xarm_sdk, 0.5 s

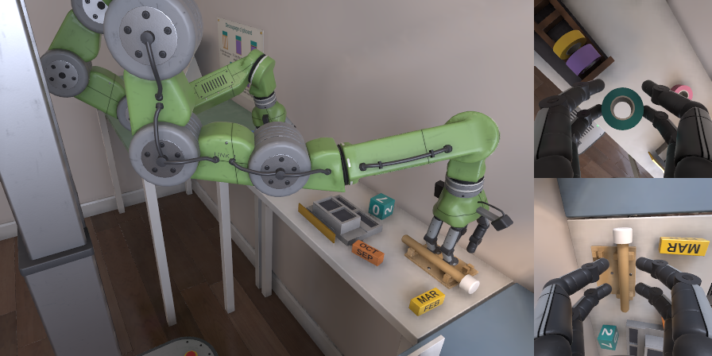R 552 -416 93, 21 0 -98, -98 0 -21, 31, tips 18 -24 146, 18 23 146, -18 23 146, -18 -23 146. L 481 140 105, 30 9 -95, 74 -65 17, 44, tips 18 30 147, 18 -30 147, -18 -32 147, -18 31 146. Base. Camera -67 -750 586, 44 75 -49, 87 -50 1
right.set_servo_cartesian([552.0, -415.8, 93.2, -168.0, 0.0, -90.2])
right.set_gripper_position(209)
right.move_thumb(18.4, -23.7, 146.4)
right.move_index(18.4, 23.3, 146.4)
right.move_middle(-18.4, 23.3, 146.4)
right.move_ring(-18.4, -23.3, 146.4)
left.set_servo_cartesian([481.3, 139.7, 104.6, 169.8, -15.3, 51.4])
left.set_gripper_position(298)
left.move_thumb(18.4, 30.0, 146.7)
left.move_index(18.4, -30.2, 146.9)
left.move_middle(-18.4, -32.0, 146.8)
left.move_ring(-18.4, 31.5, 146.4)
base.move(0.0, 0.0, 0.0)

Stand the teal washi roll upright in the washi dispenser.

right.set_servo_cartesian([551.9, -415.8, 93.2, -168.0, 0.0, -90.3])
right.set_gripper_position(211)
right.move_thumb(18.4, -23.6, 146.4)
right.move_index(18.4, 23.7, 146.5)
right.move_middle(-18.4, 23.7, 146.5)
right.move_ring(-18.4, -23.7, 146.5)
left.set_servo_cartesian([479.4, 191.9, 112.5, 168.8, 3.5, 62.9])
left.set_gripper_position(299)
left.move_thumb(18.4, 30.2, 146.8)
left.move_index(18.4, -30.5, 147.0)
left.move_middle(-18.4, -22.8, 144.8)
left.move_ring(-18.4, 23.4, 145.3)
base.move(0.1, -0.1, 0.0)
